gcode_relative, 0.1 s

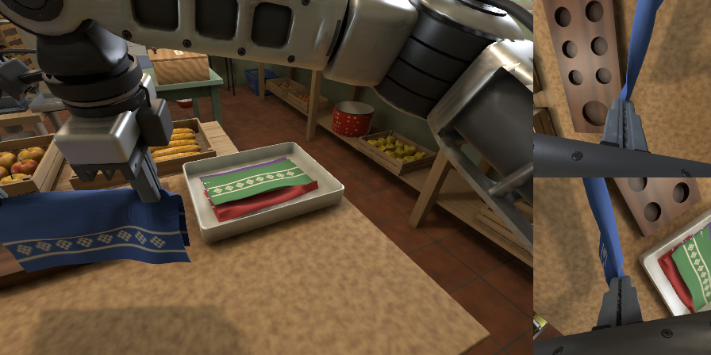R 401 69 971, 19 -3 -98, 97 -13 19, 2. L 425 255 970, 19 -3 -98, -97 13 -19, 2. Base. Head -12 35. Camera 126 -18 1164, 80 -17 -57, -21 -98 0

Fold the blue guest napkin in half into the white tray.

T1 G91 G1 X8.4 Y-12.0 Z1.5 A-0.3 B-0.9 C0.7 S3.3
T2 G91 G1 X4.8 Y-12.2 Z0.9 A0.3 B-0.8 C0.7 S3.0
